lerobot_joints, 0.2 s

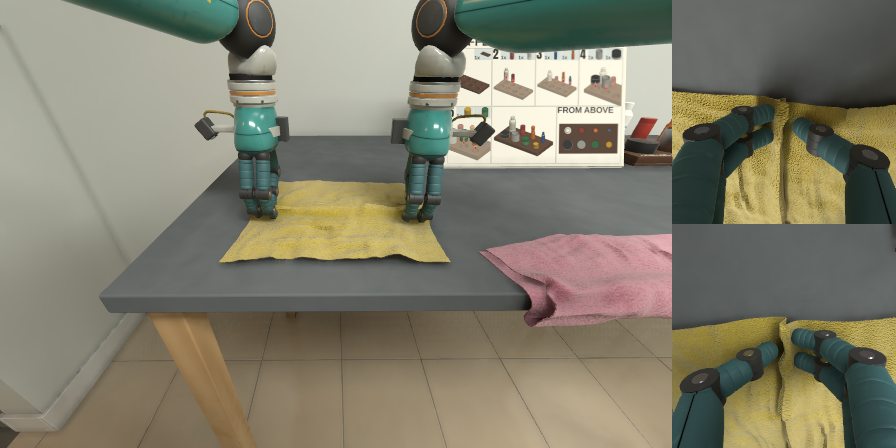R joints 79 33 -65 64 78 -88 -131, 560 -120 866, -2 0 -100, -100 6 2, 11, tips 0 -14 143, 12 14 145, -12 15 145. L joints 90 31 -86 57 -84 78 40, 572 109 867, -3 1 -100, 100 -6 -3, 14, tips 0 16 144, 12 -15 146, -12 -16 146. Torso joints 483. Base. Head 0 32. Camera 198 0 1061, 85 0 -52, 0 -100 0
{"right_j1.pos": 79.2, "right_j2.pos": 32.9, "right_j3.pos": -64.7, "right_j4.pos": 63.9, "right_j5.pos": 77.9, "right_j6.pos": -87.7, "right_j7.pos": -131.2, "right_grip.pos": 9, "right_thumb_x.pos": 0.0, "right_thumb_y.pos": -13.9, "right_thumb_z.pos": 143.4, "right_index_x.pos": 11.5, "right_index_y.pos": 13.9, "right_index_z.pos": 145.0, "right_middle_x.pos": -11.5, "right_middle_y.pos": 15.0, "right_middle_z.pos": 145.2, "left_j1.pos": 90.3, "left_j2.pos": 31.4, "left_j3.pos": -85.7, "left_j4.pos": 56.8, "left_j5.pos": -84.2, "left_j6.pos": 77.8, "left_j7.pos": 39.5, "left_grip.pos": 11, "left_thumb_x.pos": 0.0, "left_thumb_y.pos": 16.2, "left_thumb_z.pos": 144.2, "left_index_x.pos": 11.5, "left_index_y.pos": -14.7, "left_index_z.pos": 146.2, "left_middle_x.pos": -11.5, "left_middle_y.pos": -15.8, "left_middle_z.pos": 145.9, "t1.pos": 483.1, "forward.pos": 0.0, "left.pos": 0.0, "turn_left.pos": 0.0, "pan.pos": 0.1, "tilt.pos": 31.6}

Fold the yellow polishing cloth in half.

{"right_j1.pos": 79.2, "right_j2.pos": 32.9, "right_j3.pos": -64.8, "right_j4.pos": 63.7, "right_j5.pos": 77.9, "right_j6.pos": -87.7, "right_j7.pos": -131.3, "right_grip.pos": 20, "right_thumb_x.pos": 0.0, "right_thumb_y.pos": -21.9, "right_thumb_z.pos": 146.4, "right_index_x.pos": 11.5, "right_index_y.pos": 22.9, "right_index_z.pos": 148.0, "right_middle_x.pos": -11.5, "right_middle_y.pos": 21.0, "right_middle_z.pos": 147.2, "left_j1.pos": 90.2, "left_j2.pos": 31.2, "left_j3.pos": -85.7, "left_j4.pos": 56.5, "left_j5.pos": -84.2, "left_j6.pos": 77.8, "left_j7.pos": 39.4, "left_grip.pos": 12, "left_thumb_x.pos": 0.0, "left_thumb_y.pos": 17.2, "left_thumb_z.pos": 144.7, "left_index_x.pos": 11.5, "left_index_y.pos": -15.8, "left_index_z.pos": 146.1, "left_middle_x.pos": -11.5, "left_middle_y.pos": -15.9, "left_middle_z.pos": 146.0, "t1.pos": 482.9, "forward.pos": 0.0, "left.pos": -0.2, "turn_left.pos": 0.0, "pan.pos": 0.1, "tilt.pos": 31.6}
